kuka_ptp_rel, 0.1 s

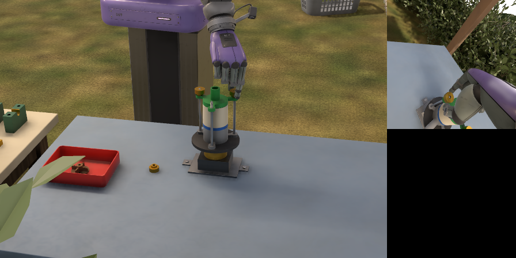R joints -43 90 66 -7 -55 12, 534 442 1001, -1 -1 -100, 84 55 -2, 8, tips 14 27 121, 15 69 123, 7 32 73, -8 28 67, -17 30 57. Torso joints 702. Base. Camera 1735 777 1561, -83 -30 -47, -33 94 -2

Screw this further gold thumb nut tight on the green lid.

PTP_REL {A1 2.12, A2 -0.09, A3 9.5, A4 9.23, A5 -3.03, A6 -16.45}
GRIP(11.4)
SET_thumb({thumb_x -0.1, thumb_y 2.5, thumb_z 1.0})
SET_index({index_x -0.9, index_y 1.8, index_z 0.0})
SET_middle({middle_x -1.0, middle_y 2.0, middle_z 10.0})
SET_ring({ring_x -1.0, ring_y 3.0, ring_z 8.0})
SET_little({little_x -1.0, little_y 1.0, little_z 9.0})
